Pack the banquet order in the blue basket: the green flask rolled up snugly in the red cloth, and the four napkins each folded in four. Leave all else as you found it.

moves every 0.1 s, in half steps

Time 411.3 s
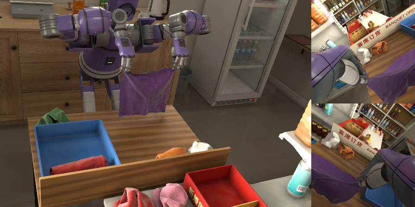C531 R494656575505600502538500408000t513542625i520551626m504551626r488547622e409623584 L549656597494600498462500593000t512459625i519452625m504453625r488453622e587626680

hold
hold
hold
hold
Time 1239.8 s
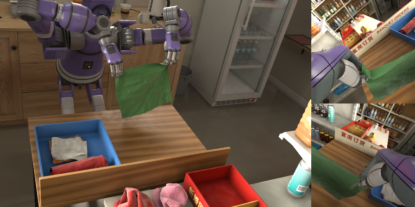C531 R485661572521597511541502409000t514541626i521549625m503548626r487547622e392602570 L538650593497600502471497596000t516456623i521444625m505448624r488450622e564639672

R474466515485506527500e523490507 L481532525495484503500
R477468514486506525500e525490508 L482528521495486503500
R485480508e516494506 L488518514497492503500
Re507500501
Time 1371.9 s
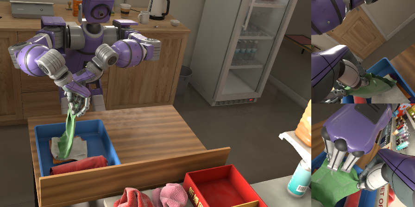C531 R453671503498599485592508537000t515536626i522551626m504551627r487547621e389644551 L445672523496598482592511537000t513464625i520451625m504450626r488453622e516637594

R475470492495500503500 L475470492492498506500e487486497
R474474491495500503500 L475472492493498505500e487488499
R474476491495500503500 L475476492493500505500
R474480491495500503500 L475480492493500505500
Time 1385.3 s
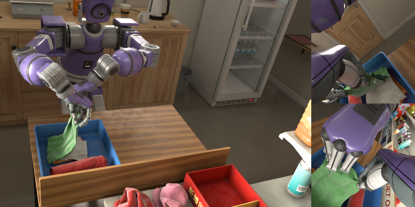C531 R457683502499600490593504538000t515536626i522551626m504551627r487547621e393649550 L449683522496599487592508538000t513464625i520451625m504450626r488453622e517644593

R513526506 L516528506501500496500e512500505
R513526506500500497500 L513526506503500497500e510500506
R512526505500500497500 L512524505503500497500e509506505
R512526505 L510526506501500496500
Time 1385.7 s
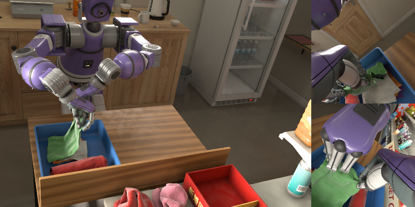C531 R460688503501600491593502538000t515536626i522551626m504551627r487547621e393651550 L452688523499599488592505538000t513464625i520451625m504450626r488453622e519644594

R510526506501500498500 L510526506501500496500
R510522506 L509522505
R509524505 L509524505501500498500
R507524504501500498500 L507524504501500498500
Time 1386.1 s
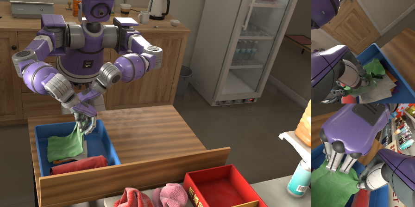C531 R462693504502600491593502538000t515536626i522551626m504551627r487547621e393654550 L454693524501599489593503538000t513464625i520451625m504450626r488453622e521647595

R507524504 L509524502501500498500
R507522504 L507522504
R506520502500500497500 L507520504500500497500
R506520502 L505520504
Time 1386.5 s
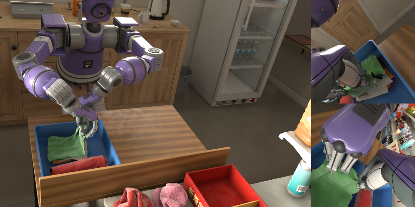C531 R463697505503600492593501538000t515536626i522551626m504551627r487547621e393657550 L455697525502599489593502538000t513464625i520451625m504450626r488453622e522649595

R502512501 L502512501
R502504501
L500500500
hold
R498500499
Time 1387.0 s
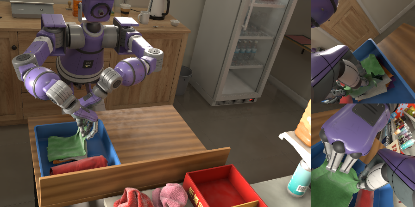C531 R463698505504600492593500538000t515536626i522551626m504551627r487547621e392658551 L456699525502599489593502538000t513464625i520451625m504450626r488453622e522650595

R488502495503500497500 L488502495503500497500
R478504492504500493500 L478504492502500494500
R471508488504500490500 L472506489504500493500
R472508489504500490500 L472508489502500491500
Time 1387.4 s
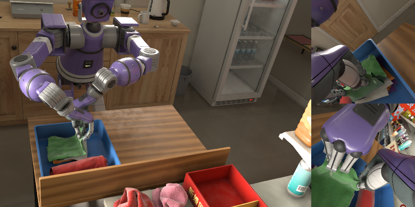C531 R460699504508599494593495538000t515536626i522551626m504551627r487547621e390659551 L452699524506599491593498538000t513464625i520451625m504450626r488453622e517649593

R475510489504500490500 L475510489502500491500
R475512489504500493500 L475510489502500494500
R475514489504500493500 L475512489502500494500
R475514489504500493500 L475514489502500494500
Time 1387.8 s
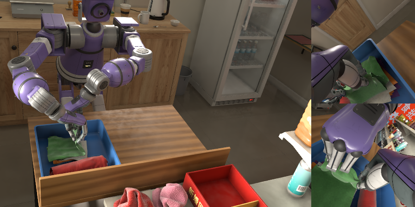C531 R454702501515599496592488537000t515536626i522551626m504551627r487547621e388662551 L446702521511599493592492537000t513464625i520451625m504450626r488453622e509650590

R477516490504500493500 L477516490501500493500
R477516490502500491500 L477518490502500494500
R479518490502500491500 L479518490502500494500
R481518491504500493500 L481516491502500494500
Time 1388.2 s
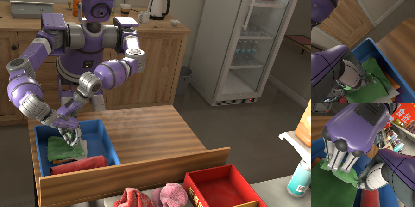C531 R450705499520598498591482537000t515536626i522551626m504551627r487547621e386665552 L442706519515599495592488537000t513464625i520451625m504450626r488453622e501651588

R482516493504500493500 L482516493502500494500
R482516493502500494500 L482516493502500494500
R482516493502500494500 L484516494501500496500
R484516494502500494500 L484516494501500496500
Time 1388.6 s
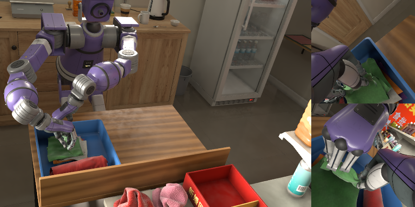C531 R446709498525597501590477537000t515536626i522551626m504551627r487547621e387666552 L439709518519598496591484537000t513464625i520451625m504450626r488453622e494653587

R485516495 L487516494501500496500
R488514495501500498500 L485514495
R488514495501500498500 L487514494500500497500
R488512495 L488512495
